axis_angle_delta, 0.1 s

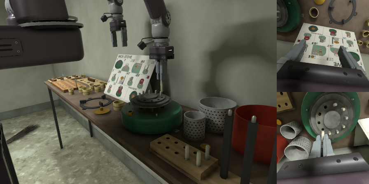R 467 -108 202, -1 0 -100, 0 100 0, 9. L 487 241 337, 0 -1 -100, 0 100 -1, 94. Base. Camera -36 -625 352, 57 77 -28, 80 -60 -6

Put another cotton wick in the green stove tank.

right position: 0.0 0.0 -0.5; gripper: 0.0
left position: 0.0 0.0 0.0
base: 0.0 0.0 0.0
